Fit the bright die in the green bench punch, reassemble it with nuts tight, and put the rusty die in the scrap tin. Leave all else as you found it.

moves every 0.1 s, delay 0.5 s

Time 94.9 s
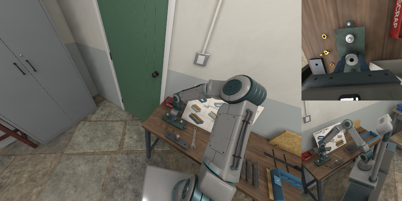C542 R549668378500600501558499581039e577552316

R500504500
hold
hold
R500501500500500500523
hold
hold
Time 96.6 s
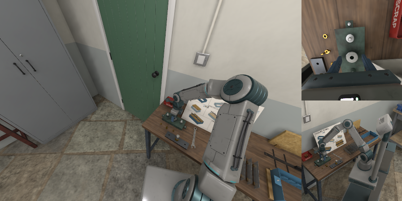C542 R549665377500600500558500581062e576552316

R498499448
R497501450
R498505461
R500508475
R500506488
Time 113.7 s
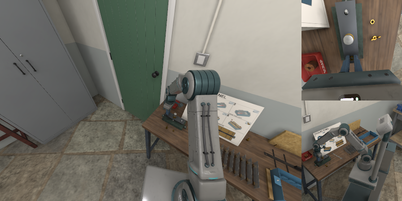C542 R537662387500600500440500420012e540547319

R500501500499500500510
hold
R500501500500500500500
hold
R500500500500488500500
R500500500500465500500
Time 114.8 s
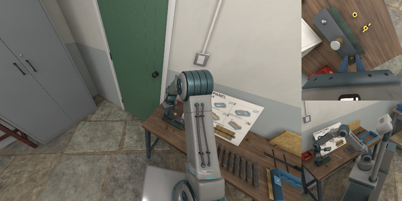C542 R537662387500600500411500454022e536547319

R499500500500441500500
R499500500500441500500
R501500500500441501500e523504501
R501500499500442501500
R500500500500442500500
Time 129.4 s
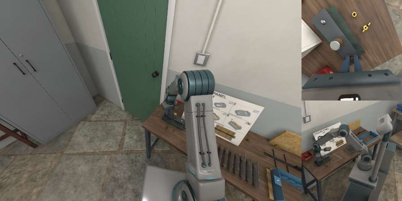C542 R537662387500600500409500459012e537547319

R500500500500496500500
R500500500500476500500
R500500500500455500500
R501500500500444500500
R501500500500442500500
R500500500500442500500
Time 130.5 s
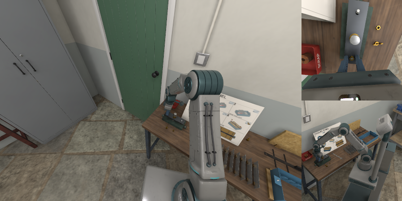C542 R537662387500600500469500405022e543547319

R500500500500442500500e522506502
R500500500500441500500
R500500499500441501500
R500500500500442501500
R500500500500442500500
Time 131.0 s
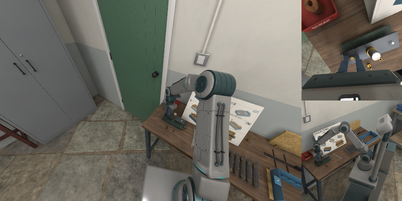C542 R537662387500600500559500419022e553548320

R500500500500442500500
R500500500500441500500e522511502
R500500500500441501500
R500500500501442501500
R500500500501442500500
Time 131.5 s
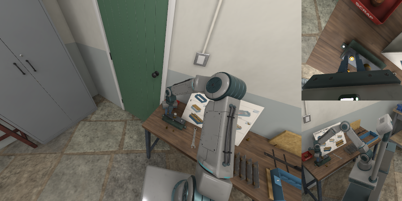C542 R537662387500600500598500521022e564552321

R500500499500441500500e520515502
R500500500500441500500
R500500500500442500500
R500500500500442500500
R500500500500442501500e518517503
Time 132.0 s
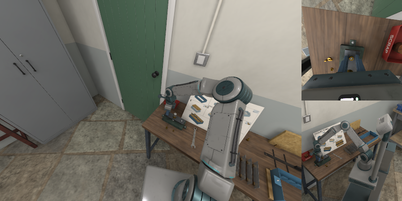C542 R537662387500600500531500595022e574557322

R500500500500442501500
R500500500501441500500
R500501500501441500500e514518502
R500500500500441500500
R501500500500446500500
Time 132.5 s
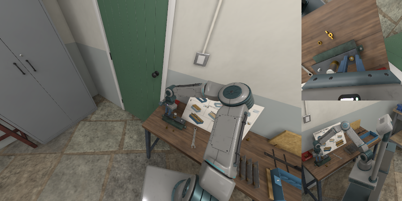C542 R537662387500600500433500574022e583564323

R500500500500465500500
R499500499500486500500
R500500500
R500500500500500500486
R500500500
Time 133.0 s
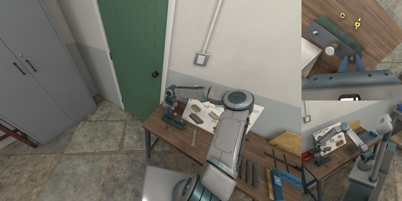C542 R537662387500600500402500479022e591573324

hold
hold
R500500500500504500495
R500500500500523500500e498497500
R500500500500544500504
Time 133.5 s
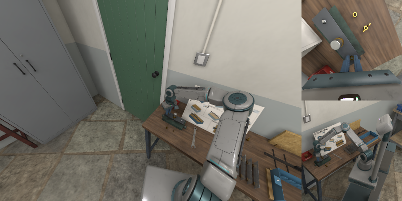C542 R537662387500600500409500459013e592575325

R500500500500555500500
R500501500500557500500
R500501500500558500500e488485498
R500501500500558500500
R500501500499558500500
R500501500499558500500
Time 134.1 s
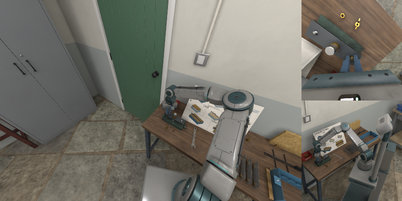C542 R537662387500600500400500499012e591574324

R500501500499557499500e483486498
R500501500500557499500
R500501500500558499500
R500501500500558500500e482488498
R500501500499557500500
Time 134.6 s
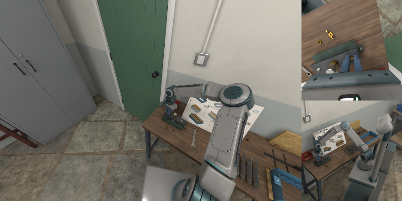C542 R537662387499600500448500585013e584565323

R500501500499557500500
R500501500500558499500
R500501500500558499500e481490499
R500501500500557500500
R500501500499557500500
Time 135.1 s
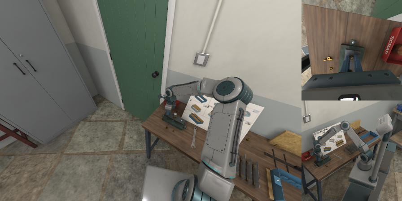C542 R537662387500600500547500589013e575557322

R500501500499558500500
R500501500500558500500
R500500500500557499500e482495498
R500500500500557499500
R500500500500558500500
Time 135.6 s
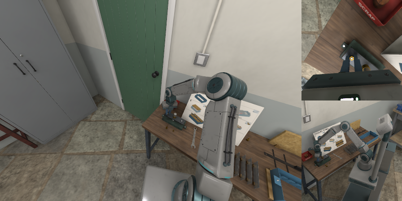C542 R537662387500600500600500506013e565552321

R500500500500558500500
R500500500500557500500
R500500500500557500500
R500500500499558500500
R501501500499558499500e483499500
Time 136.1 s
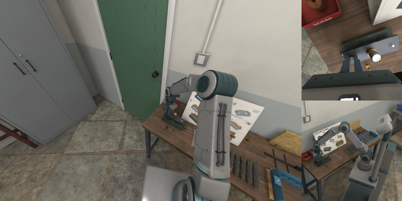C542 R537662387500600500556500417013e555549320

R501501500499557499500
R501501500500557499500
R500501500500558499500
R500501500500554499500e471502498
R500500500500535500500
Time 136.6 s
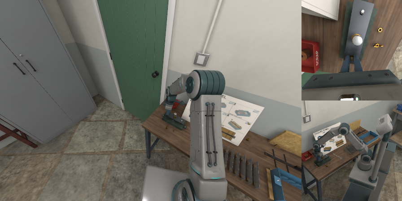C542 R537662387499600500458499409013e544547319

R500500500500514500500
R500500500500503500490
R501500500500500500493
hold
hold
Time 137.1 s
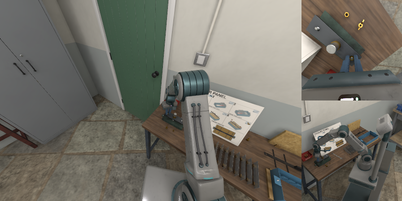C542 R537662387500600500401500484014e533547319

R500500500500500500512
hold
hold
hold
R501495500e494499497
R501490499500497500500e491496494
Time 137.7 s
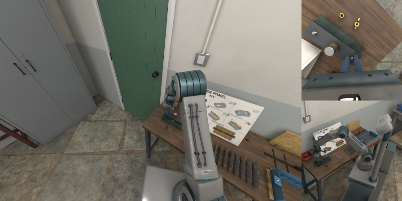C542 R537662387500600500401500489014e531548319

R500487493500483500500e497492490
R501488487500467500500
R502493481500453500500
R501497477500445500500
R499500474500441500500
R498500474500440500500
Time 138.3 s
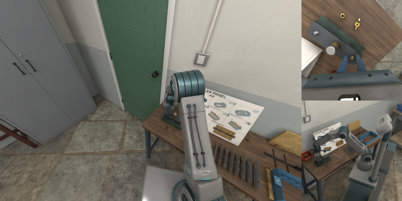C542 R537660387500600500401500488026e529547318

R498501474500440500500
R498502474500440500500
R500503474500440501500
R501504474499440500500
R505506476499441500500e521495492
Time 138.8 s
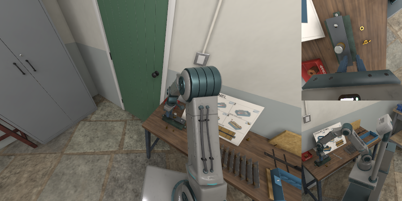C542 R537657377500600500441500419026e536540311

R508508478500441500500
R514510482500440501500
R516513487500440500500
R516517492499440500500
R513520496499442500500
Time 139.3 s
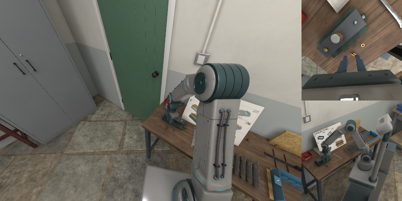C542 R536658364500600500543500410026e544535304

R509518499500448500500
R504513500500457500500
R501507499500474500500
R500502500500490500500
hold
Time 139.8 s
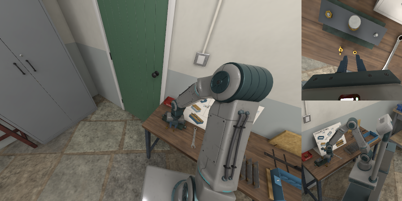C542 R543665356500600500600500495026e556536304

hold
R500507500
R500513500
R500514500
R501510500
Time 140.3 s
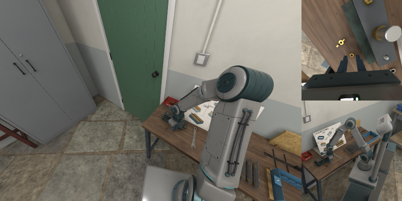C542 R545671355500600500584500554026e563540307

R500506499
R500504500
R500502500
hold
hold
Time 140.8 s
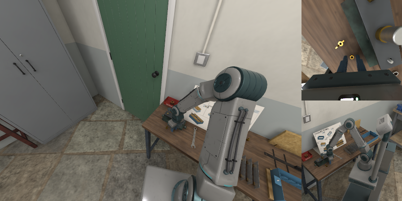C542 R545674355500600500584500554026e562542310

R500500500500500500474
hold
hold
hold
hold
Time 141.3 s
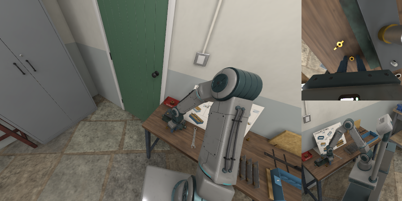C542 R545677355500600500584500554026e562543312

hold
R500493500
R500486500500497500500e506493490
R501482500500485500500
R502483500500470500500
R502482502500457501500
R504480504500450501500
R507481506500447500500
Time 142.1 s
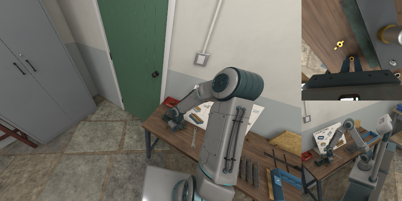C542 R545676355500600500584500554012e562542311

R509483507500446500500
R511485509500445500500
R513487510500445501500e532511494
R515490512500446501500e533515496
R516493513500446501500e532518498
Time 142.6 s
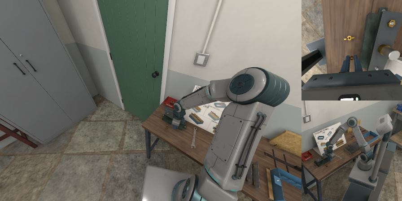C542 R547665356500600500534500594012e570540304

R516495513501446500500e530520500
R516497513501446500500
R516500514500446500500
R516503513500446500500
R511506509500452500500
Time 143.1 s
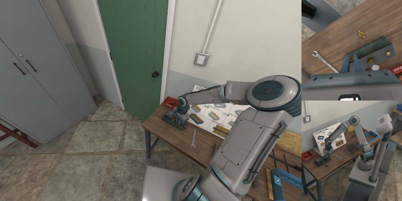C542 R552659361500600500449500586012e585544301

R505507504501461500500
R501505502501476500500
hold
hold
hold
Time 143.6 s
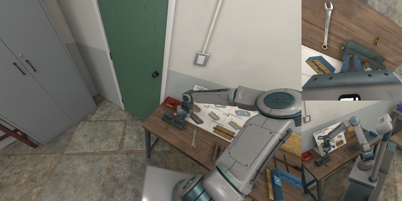C542 R561658367500600500400500507012e600556301

R500502499
R500503499
R500504500
R500504500
R500504500
R500503500500504500500
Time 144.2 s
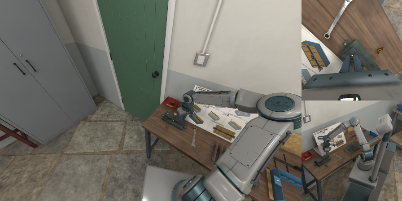C542 R562660369500600500405500470012e604560302

R500503500499523500500
R500503500499543500500e488490502
R500503500500554500500
R500503500500557500500
R500503500499557500500
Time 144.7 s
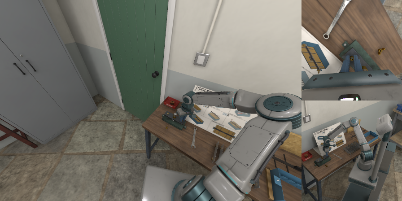C542 R562661368500600500405500470012e604561303

R500503500499557500500
R500503500499557499500e480487503
R500503500500557499500
R500503500500557500500
R500503500500558500500
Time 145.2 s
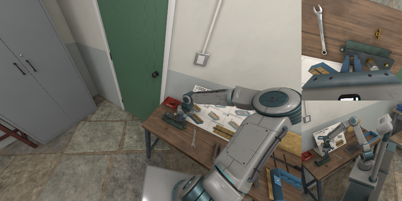C542 R562661369500600500408500539012e597555303

R500502500499558500500
R500502500499557500500
R500502500499557500500
R500502500499557500500e481494504
R501502500499557500500
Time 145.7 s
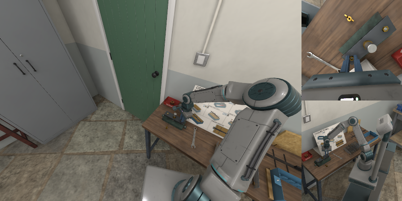C542 R562661369500600500483499599012e586548304

R501502500500557499500
R501502500500558499500
R500502500499558500500
R500502500499557500500e484497504
R500502499500557500500
